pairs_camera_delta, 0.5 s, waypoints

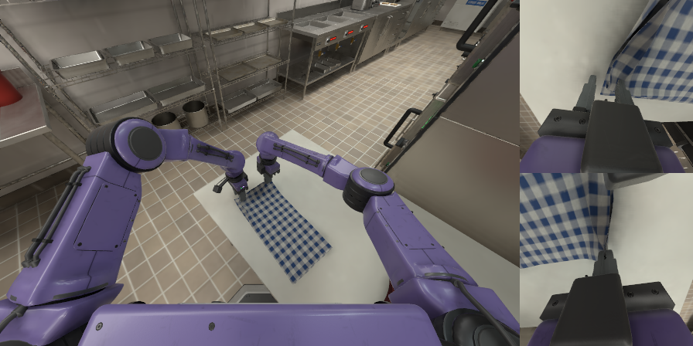R 36 29 776, 3 65 76, -59 -60 54, 2. L -89 98 770, 5 67 74, 59 58 -57, 37. Base. Head 0 52. Camera 687, 0 -62 -79

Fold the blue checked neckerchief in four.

R: position x=-2 y=+5 z=+7 grip=+2 | L: position x=-3 y=+4 z=-8 rotation rx=+1.0 ry=+1.5 rz=+2.8 grip=+3 | base forward=+0 left=+0 turn_left=+0.0
